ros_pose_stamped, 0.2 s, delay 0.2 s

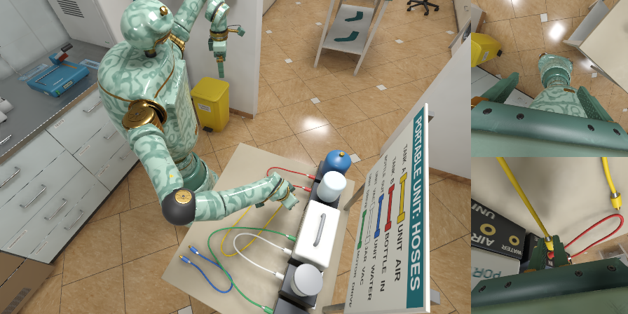R 549 -353 81, 38 24 -89, -58 81 -3, 14. L 290 138 336, 0 0 -100, 0 -100 0, 110. Base. Camera 380 -740 898, -4 58 -81, 100 1 -4
right_pose: {position: {x: 0.5486, y: -0.3534, z: 0.0812}, orientation: {x: -0.301, y: 0.925, z: 0.055, w: 0.224}}
right_gripper: {position: 0.0143}
left_pose: {position: {x: 0.2903, y: 0.1379, z: 0.3363}, orientation: {x: 1.000, y: 0.001, z: -0.001, w: 0.000}}
left_gripper: {position: 0.1100}
base: {forward: 0.0000, left: 0.0000, turn_left: 0.000}

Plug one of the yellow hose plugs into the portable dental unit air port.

right_pose: {position: {x: 0.5238, y: -0.3845, z: 0.0772}, orientation: {x: -0.059, y: 0.974, z: 0.009, w: 0.218}}
right_gripper: {position: 0.0004}
left_pose: {position: {x: 0.2905, y: 0.1378, z: 0.3363}, orientation: {x: 1.000, y: 0.000, z: 0.000, w: 0.000}}
